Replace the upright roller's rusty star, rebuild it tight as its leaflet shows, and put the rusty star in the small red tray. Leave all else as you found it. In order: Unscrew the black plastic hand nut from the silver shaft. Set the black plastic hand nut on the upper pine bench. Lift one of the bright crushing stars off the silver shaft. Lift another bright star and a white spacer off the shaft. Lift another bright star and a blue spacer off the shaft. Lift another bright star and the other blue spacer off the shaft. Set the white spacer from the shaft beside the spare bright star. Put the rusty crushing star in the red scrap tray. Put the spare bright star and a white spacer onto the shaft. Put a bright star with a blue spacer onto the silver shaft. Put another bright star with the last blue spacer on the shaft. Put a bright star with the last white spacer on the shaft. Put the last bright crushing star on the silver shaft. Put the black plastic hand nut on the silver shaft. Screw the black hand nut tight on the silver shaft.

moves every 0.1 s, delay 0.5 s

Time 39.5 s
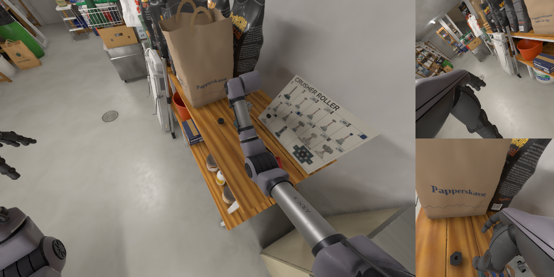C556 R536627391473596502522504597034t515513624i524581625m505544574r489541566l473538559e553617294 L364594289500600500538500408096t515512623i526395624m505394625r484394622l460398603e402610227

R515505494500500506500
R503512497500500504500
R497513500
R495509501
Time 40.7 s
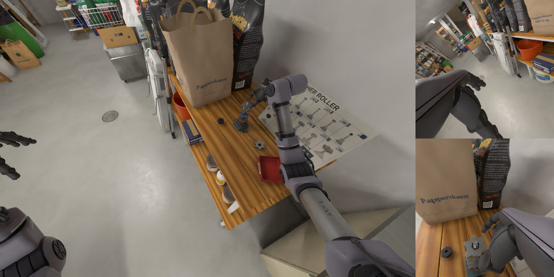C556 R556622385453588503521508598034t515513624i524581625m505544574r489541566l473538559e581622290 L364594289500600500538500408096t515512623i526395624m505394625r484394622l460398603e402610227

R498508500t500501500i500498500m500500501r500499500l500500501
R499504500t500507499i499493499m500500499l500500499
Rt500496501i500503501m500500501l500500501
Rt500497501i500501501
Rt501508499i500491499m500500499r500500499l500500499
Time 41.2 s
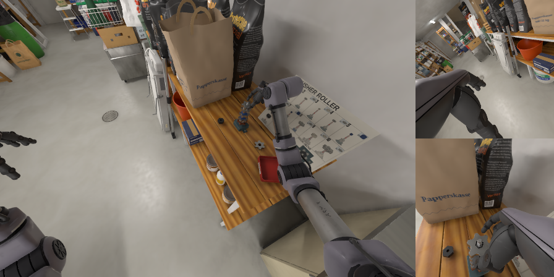C556 R554626385453588503521508597030t515516624i523579625m505544574r489541566l473538559e579625289 L364594289500600500538500408096t515512623i526395624m505394625r484394622l460398603e402610227

Rt501522496i498479495m500500497r500500497l500500497
Rt503530492i498472491
Rm500500497r500500497l500500498
Rt504528492i498472490m500500497r500500497l500500498
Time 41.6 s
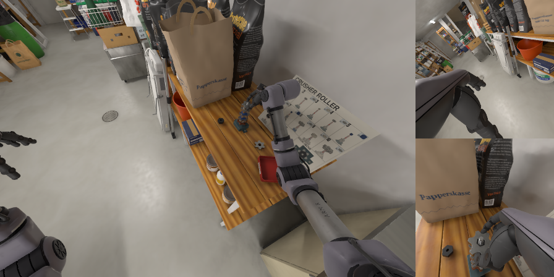C556 R554628385453588503521508597028t515517624i523576626m505544574r489540566l473538559e579625289 L364595289500600500538500408096t515512623i526395624m505394625r484394622l460398603e402610227

Rm500500497l500500498
Rm500500497r500500497l500500498
Rm500500497r500501497l500501498
R501499500
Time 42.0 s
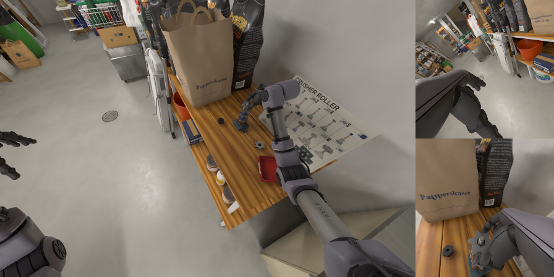C556 R553628385453588503521508597021t514522624i523572625m505544571r489540563l473538556e579625289 L364594289500600500538500408096t515512623i526395624m505394625r484394622l460398603e402610227

R501495500t505528492m500500497r500501498l500501498
R501488500
R501478500
R500471499m500501498r500501499l500501499
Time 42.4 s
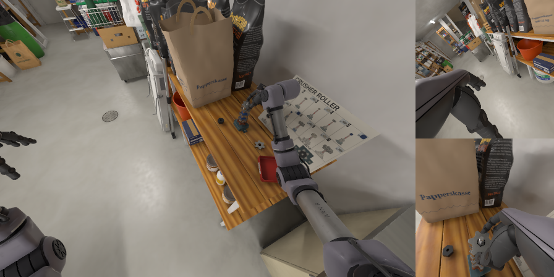C556 R553628385453588503522508597021t513522624i523572625m505544567r489540559l473538554e579625289 L364594289500600500538500408096t515512623i526395624m505394625r484394622l460398603e402610227

R495472495
R488478488
R478491478t507528491r500501499
R471504470
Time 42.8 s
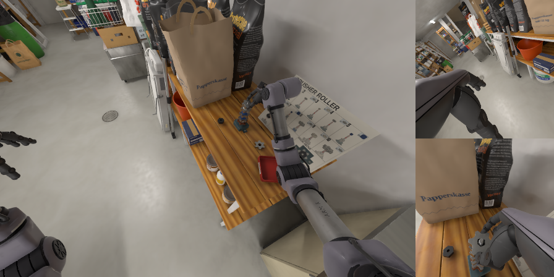C556 R554623385453588503522508597021t513522624i523572625m505544564r488541557l473539552e579623290 L364594289500600500538500408096t515512623i526395624m505394625r484394622l460398603e402610227

R470520469
R472532474
R477542483
R482547489
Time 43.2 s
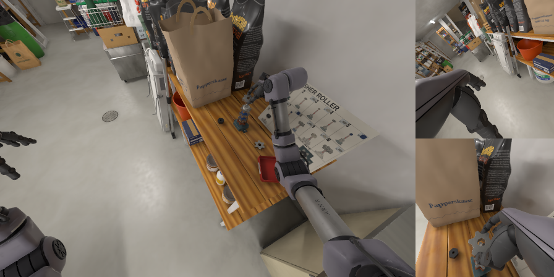C556 R549614380453588504522507597021t512522624i523572625m505545562r488542556l472540551e575623291 L364594289500600500538500408096t515512623i526395624m505394625r484394622l460398603e402610227

R485550493
R486551493t507527492
R487550493
R488549494
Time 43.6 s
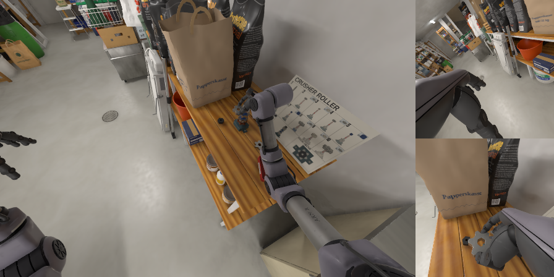C556 R537627368453588504522508597021t513522624i523572625m505545562r488543555l472540551e567635281 L364594289500600500538500408096t515512623i526395624m505394625r484394622l460398603e402610227

R491547496500500500500
R494543497
R498531499
R499519500t504521495i498478494
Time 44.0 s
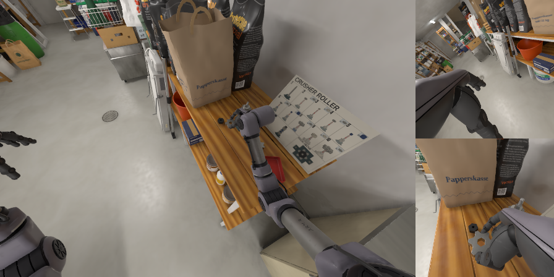C556 R531649365453588503521508597022t514522624i523572625m505545562r488543555l472540551e563644269 L364594289500600500538500408096t515512623i526395624m505394625r484394622l460398603e402610227

R500509500t501507499i499493499
Rt500499500i500501500
hold
Rt501500500i500501500
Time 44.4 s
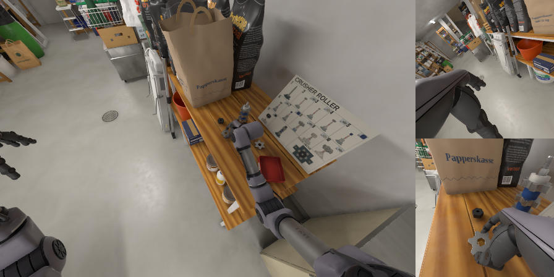C556 R528666364453588503521508597022t515522624i523572625m505545562r488543555l472540551e562648262 L364595289500600500538500408096t515512623i526395624m505394625r484394622l460398603e402610227

Rt501500500i500501500
Rt500498500i500503500
Rt500497500i500505500
hold
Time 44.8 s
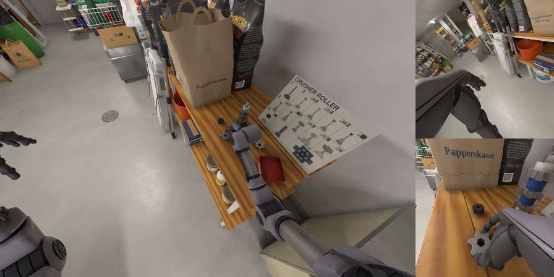C556 R528669364453588503521508597025t514519624i523574626m505545562r488543555l472540551e562648261 L364595289500600500538500408096t515512623i526395624m505394625r484394622l460398603e402610227

Ri500504500
hold
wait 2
R502492500t500497500i500502500m500499503r500499503l500499502
R505481500t501497500i501504500m500499507r500498506l500499504
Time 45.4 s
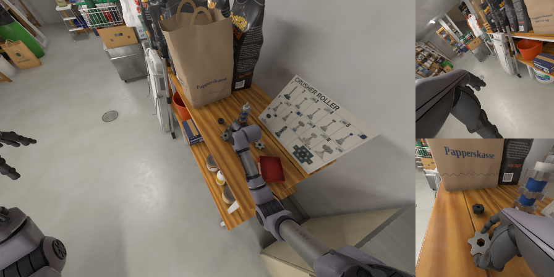C556 R528669364453588503521508597031t514516624i523579625m505545562r488543555l472540551e562648261 L364595289500600500538500408096t515512623i526395624m505394625r484394622l460398603e402610227

R514469501t501497500i500502500m500498507r500498508l501498505
R524462500i500499500m500499507l500499505
R531457501m500500505r500499504l500499504
R531456502r500500503
R531454503r500500502
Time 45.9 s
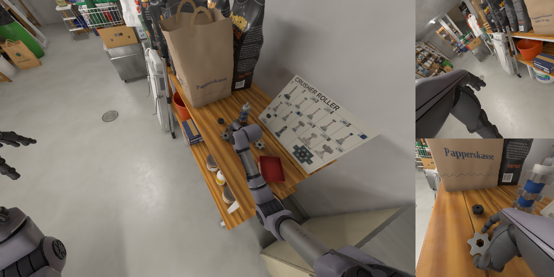C556 R529665364453588503521508597033t514514624i524581625m505544566r488541558l473539553e562648262 L364594289500600500538500408096t515512623i526395624m505394625r484394622l460398603e402610227

R531455503m500500501l500500501
R531456503
R530458504
R529461510
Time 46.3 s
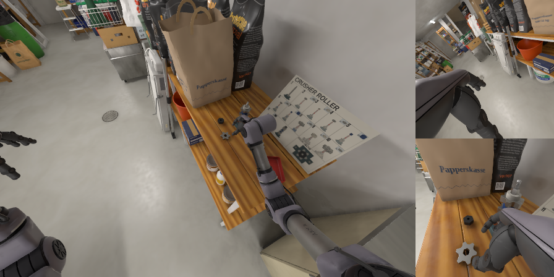C556 R541648364453588503522508597034t515513624i524580625m505543573r489540565l473538559e575644269 L364594289500600500538500408096t515512623i526395624m505394625r484394622l460398603e402610227

R523470518
R513486531
R501505539
R489521535
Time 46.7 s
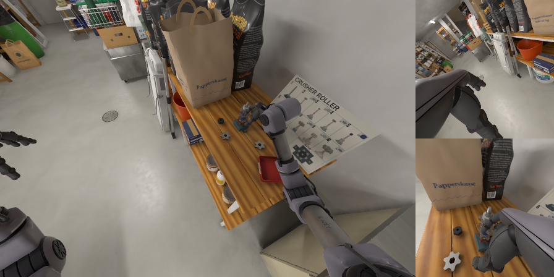C556 R554629366453588503522508597034t515513624i524580625m505543574r489540566l473538560e591634277 L364594289500600500538500408096t515512623i526395624m505394625r484394622l460398603e402610227

R482530525t500501500i500498500
R484530513i500499500
R490524505t500508499i499492499m500500499r500500499l500500499
R495514501t500501500i500499500m500501500r500500501l500501500
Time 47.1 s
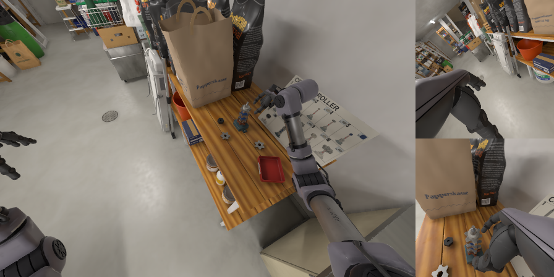C556 R560622378453588502521509597034t515513624i524580625m505543574r489540566l473538560e589625286 L364595289500600500538500408096t515512623i526395624m505394625r484394622l460398603e402610227

R498505499t500502500i500498500r500500501l500500501
Rt500499501i500502501m500500501l500500501
Rt500501500i500499500
Rt500504500i500496500
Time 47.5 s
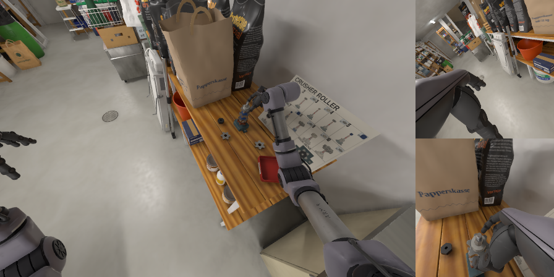C556 R554633385453588502521509597031t515515624i523577625m505543574r489540566l473538559e580627287 L364594289500600500538500408096t515512623i526395624m505394625r484394622l460398603e402610227

Rt500505500i499495500r500500499
Rt500505500i500495500
Rt500500499i500499500
Rt501510498i499490498m500500498r500500499l500500498
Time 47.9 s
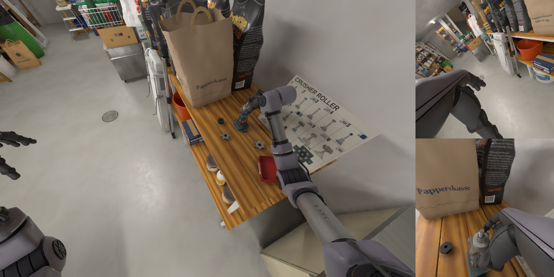C556 R554634385453588503521508597028t515517624i523576626m505544575r489540567l473538560e579628286 L364594289500600500538500408096t515512623i526395624m505394625r484394622l460398603e402610227

Rt502521495i499479494m500500497r500500497
Rt503528492i498472490m500500497l500500497
Rm500500497r500500497
Rt504527492i498472490m500500497r500500497l500500498
Rm500500497l500500498
Rt504519496i498479494m500500497r500500497l500500498
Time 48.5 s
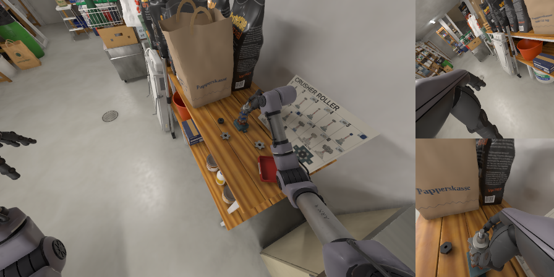C556 R554634385453588503521508597023t515520624i523573626m505544573r489540565l473538559e579628286 L364594289500600500538500408096t515512623i526395624m505394625r484394622l460398603e402610227

Rt503511498i499487497m500500497l500500498
R500499500m500500497r500501497l500501498
R500491500m500500497l500501498
R500479500m500500497r500501498l500501498
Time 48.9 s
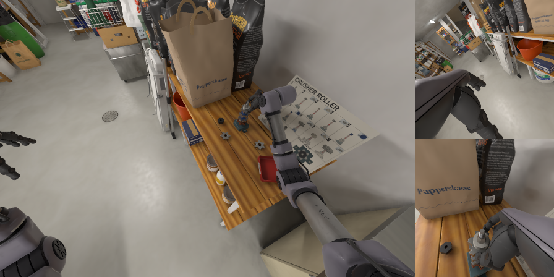C556 R554634385453588503521508597021t514522624i523572625m505544569r489540561l473538556e579628286 L364594289500600500538500408096t515512623i526395624m505394625r484394622l460398603e402610227

R500464501t503515497i499483496m500501498r500501499l500501498
R500454500t503516497i498482496r500501499
R499459496t503520496i498479495m500501499r500501499l500501499
R498475490t504523494i498477493r500501499
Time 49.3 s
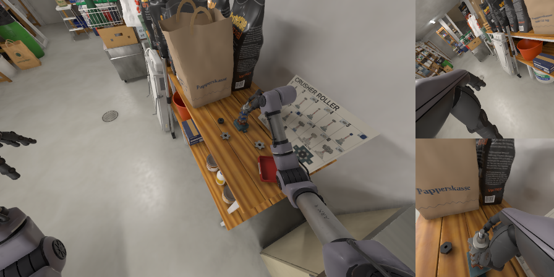C556 R554634385453588503521508597022t514521624i523573625m505544566r488541558l473538554e579627287 L364595289500600500538500408096t515512623i526395624m505394625r484394622l460398603e402610227

R495494478t504526493i498475492
R493509468t505528492i498472490
R493526468
R494538473t506528492
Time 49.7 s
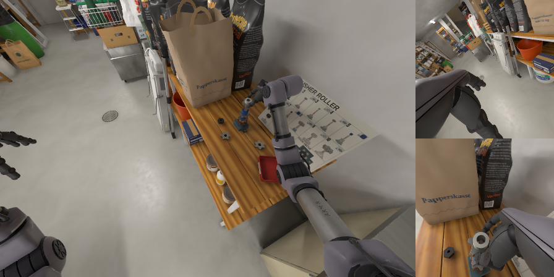C556 R554618385453588503522508597022t514521624i523572626m505545563r488542556l472539551e578621292 L364594289500600500538500408096t515512623i526395624m505394625r484394622l460398603e402610227

R495545476
R495548476
R495546477
R495546477
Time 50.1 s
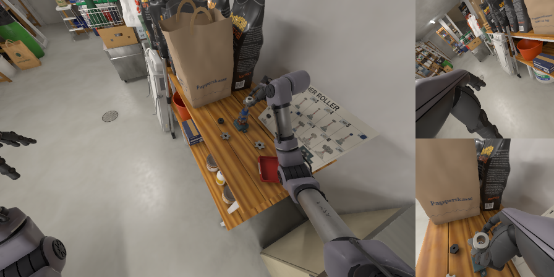C556 R551618374453588503522508597022t513521624i523572626m505545563r488543556l472540551e582628285 L364595289500600500538500408096t515512623i526395624m505394625r484394622l460398603e402610227

R495546478
R496546480
R497545484
R498541491
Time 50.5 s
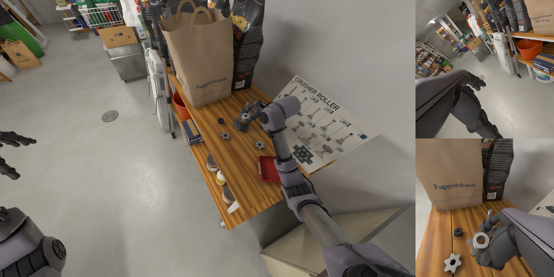C556 R549637364453588503521508597022t513521624i523572626m505545563r488543556l472540551e586640270 L364594289500600500538500408096t515512623i526395624m505394625r484394622l460398603e402610227

R499530497
R500520499t505522495i498479494
R500508500t502507499i499493499
Rt500499500i500501500
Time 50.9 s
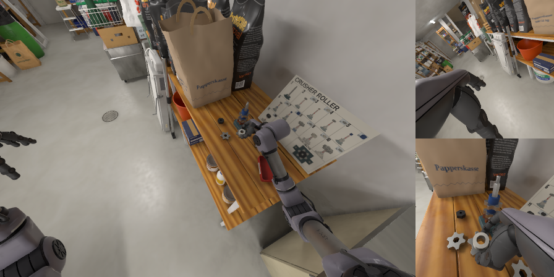C556 R547657355453588503521508597022t513521624i523572626m505545563r488543556l472540551e586648256 L364594289500600500538500408096t515512623i526395624m505394625r484394622l460398603e402610227

R500501500
hold
Rt500499500i500501500
Rt500498500i500503500
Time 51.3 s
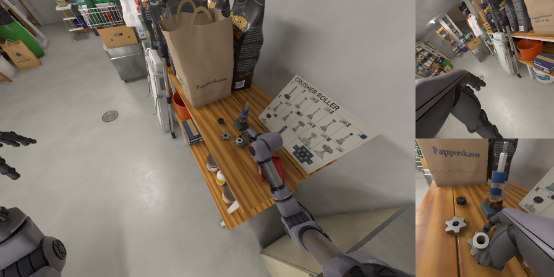C556 R547669353453588503521508597022t513521624i523572626m505545563r488543556l472540551e585650252 L364594289500600500538500408096t515512623i526395624m505394625r484394622l460398603e402610227

Rt500496500i500505500
Ri500505500
Rt500498500i500505500
Ri500505500
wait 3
